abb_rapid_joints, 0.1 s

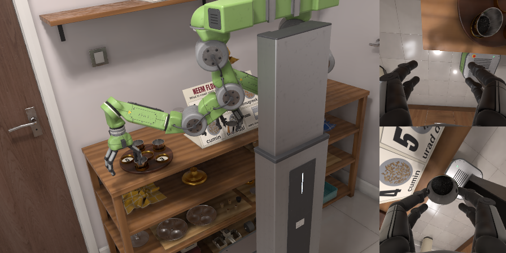R joints -45 -41 60 95 117 152 -49, 271 -3 120, 0 0 -100, -85 -52 0, 51, tips 18 -33 147, 18 34 148, -18 41 146, -18 -41 147. L joints 59 -19 62 69 58 -146 90, 278 526 121, 0 0 -100, 1 -100 0, 99, tips 18 58 147, 18 -58 147, -18 -58 146, -18 58 146. Torso joints 765. Base. Camera -939 889 883, 78 -44 -45, -53 -84 -9
T_ROB_R: MoveAbsJ [-45.4,-41.4,60.5,95.4,116.5,152.3,-49.5], vmax, fine, tool0;
T_ROB_R: g_MoveTo 50.8;
T_ROB_R: Set_thumb [18.4,-32.7,147.0];
T_ROB_R: Set_index [18.4,34.1,147.9];
T_ROB_R: Set_middle [-18.4,41.5,146.4];
T_ROB_R: Set_ring [-18.4,-40.9,147.1];
T_ROB_L: MoveAbsJ [58.8,-19.4,62.1,69.1,57.9,-145.5,90.1], vmax, fine, tool0;
T_ROB_L: g_MoveTo 99.5;
T_ROB_L: Set_thumb [18.2,57.7,147.0];
T_ROB_L: Set_index [18.4,-57.8,146.7];
T_ROB_L: Set_middle [-18.4,-57.9,146.5];
T_ROB_L: Set_ring [-18.4,57.9,146.5];
Set_torso [765.5];
Set_base [0.0,0.0,0.0];

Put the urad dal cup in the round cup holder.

T_ROB_R: MoveAbsJ [-45.3,-41.4,60.4,95.5,116.6,152.2,-49.5], vmax, fine, tool0;
T_ROB_R: g_MoveTo 36.1;
T_ROB_R: Set_thumb [18.4,-19.8,144.2];
T_ROB_R: Set_index [18.4,17.7,144.8];
T_ROB_R: Set_middle [-18.4,41.6,146.3];
T_ROB_R: Set_ring [-18.4,-41.2,147.1];
T_ROB_L: MoveAbsJ [58.7,-19.5,62.1,69.1,57.9,-145.5,90.1], vmax, fine, tool0;
T_ROB_L: g_MoveTo 99.7;
T_ROB_L: Set_thumb [18.1,57.6,147.0];
T_ROB_L: Set_index [18.4,-58.1,146.7];
T_ROB_L: Set_middle [-18.4,-57.8,146.9];
T_ROB_L: Set_ring [-18.4,57.9,146.9];
Set_base [0.0,53.5,-0.1];
